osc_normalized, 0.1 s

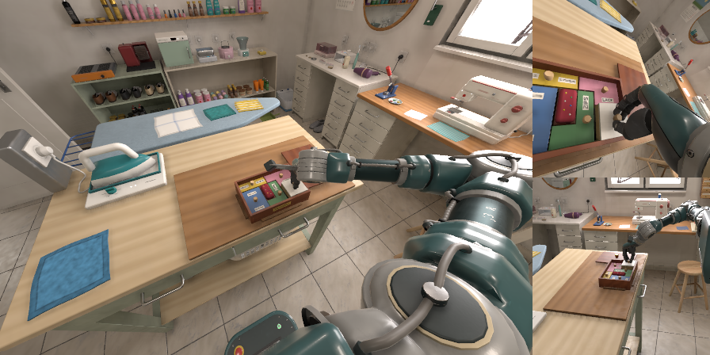R 443 -307 84, 2 -1 -100, 85 -52 2, 6, tips 15 34 124, 24 56 126, 6 54 126, -11 43 56, -22 41 51. Base. Head -26 48. Camera 124 -39 571, 60 -29 -75, -43 -90 0

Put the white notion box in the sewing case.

[0.001, 0.005, -0.012, 0.000, 0.000, 0.000, 1.00, 0.000, 0.000, 0.000, 0.000, 0.000, 0.000, 0.000, 0.000, 0.000, 0.000, 0.000, 0.000, 0.000, 0.000, 0.000, 0.000, 0.000, 0.000, 0.000, 0.000]
